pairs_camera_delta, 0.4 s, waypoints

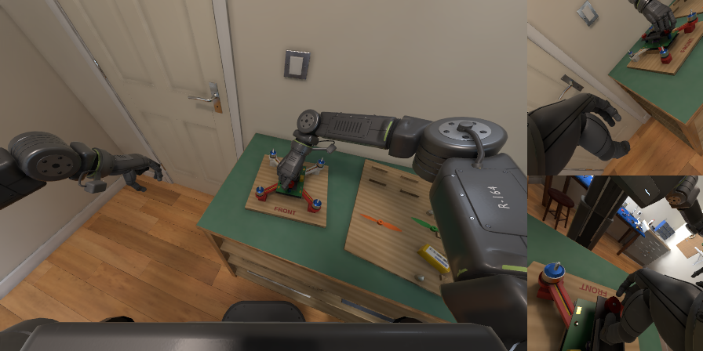R 88 29 585, 0 64 77, -63 59 -50, 18, tips 13 18 90, 14 61 92, 6 36 62, -8 34 56, -18 33 50. L -315 20 488, 0 64 77, -50 67 -56, 32, tips 13 -17 104, 20 -62 105, 5 -62 105, -8 -34 55, -18 -32 50. Base. Head 0 50. Camera 560, 0 -64 -77

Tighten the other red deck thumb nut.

R: rotation rx=-0.1 ry=-1.1 rz=-1.6 grip=-4 thumb thumb_x=+0 thumb_y=+3 thumb_z=+0 index index_x=+1 index_y=-4 index_z=+0 middle middle_x=+0 middle_y=+0 middle_z=+0 ring ring_x=+0 ring_y=+0 ring_z=-1 little little_x=+0 little_y=+0 little_z=-1 | L: position x=+0 y=+0 z=+1 grip=-1 thumb thumb_x=+0 thumb_y=+0 thumb_z=+0 index index_x=+0 index_y=+0 index_z=+0 ring ring_x=+0 ring_y=+0 ring_z=-1 little little_x=+0 little_y=+0 little_z=-1 | base forward=+0 left=+0 turn_left=+0.0
